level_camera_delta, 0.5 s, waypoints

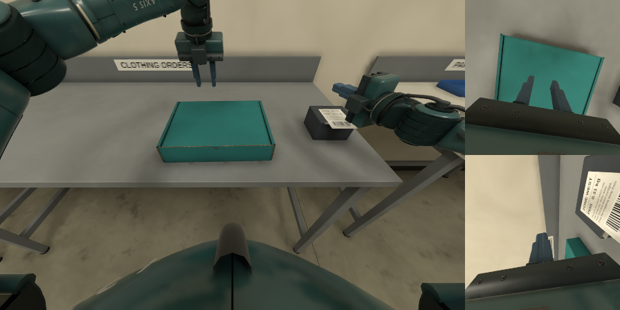R 292 183 443, -25 8 97, 10 99 -6, 0. L -79 186 498, 0 97 26, 100 0 0, 34. Base. Head 0 45. Camera 362, 0 71 71, 100 0 0

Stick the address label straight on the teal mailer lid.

R543555420475528506500 L500500500 B500500500
